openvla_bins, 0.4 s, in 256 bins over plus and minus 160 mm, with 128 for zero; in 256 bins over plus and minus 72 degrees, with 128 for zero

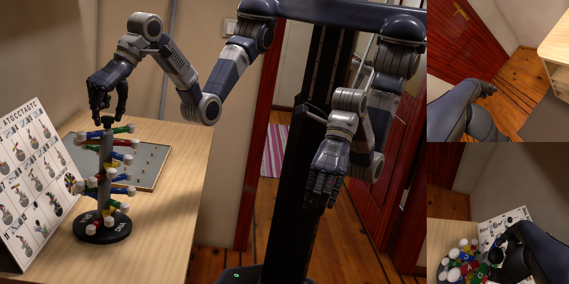R -247 -56 1091, -12 93 36, -62 21 -75, 26, tips 15 18 124, 15 76 126, 6 44 71, -10 40 61, -22 39 56. L 233 127 1067, -12 93 36, 41 -28 87, 96, tips 15 12 123, 21 -106 124, 4 -106 125, -13 -107 122, -28 -104 102. Base. Camera 1417, 12 -93 -35

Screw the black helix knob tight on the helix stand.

127 128 127 139 50 99 61 128 131 128 127 124 128 128 128 128 128 128 131 128 128 129 128 128 128 128 128 128 255 128 128 128 128 128 128 128 128 128 128 128 128 128 128 128 128 128 128
